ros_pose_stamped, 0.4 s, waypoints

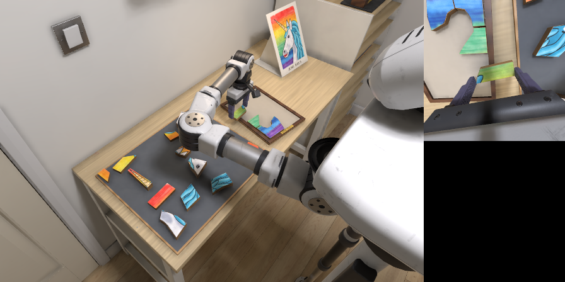R 699 -260 62, 0 0 -100, -4 100 0, 84. Base. Camera 188 458 842, 45 -49 -74, -74 -67 0
pose: {position: {x: 0.6991, y: -0.2601, z: 0.0615}, orientation: {x: -0.021, y: 1.000, z: 0.002, w: 0.000}}
gripper: {position: 0.0842}
base: {forward: 0.0000, left: 0.0000, turn_left: 0.000}

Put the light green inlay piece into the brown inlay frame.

pose: {position: {x: 0.6750, y: -0.3114, z: 0.0466}, orientation: {x: 0.067, y: 0.998, z: 0.002, w: -0.002}}
gripper: {position: 0.0742}
base: {forward: -0.0001, left: -0.0001, turn_left: 0.000}
